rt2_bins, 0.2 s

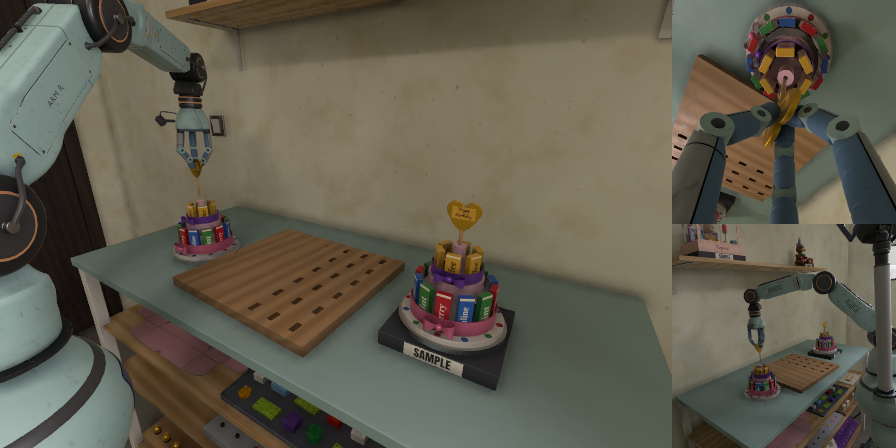R 512 306 1123, -6 0 -100, 100 0 -6, 1, tips 0 -12 147, 6 4 146, -6 4 145. Base. Camera -73 -555 1286, 79 51 -34, 55 -84 0

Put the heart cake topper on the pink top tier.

0 128 127 125 128 128 125 255 128 128 128 129 128 129 128 128 129 128 128 128
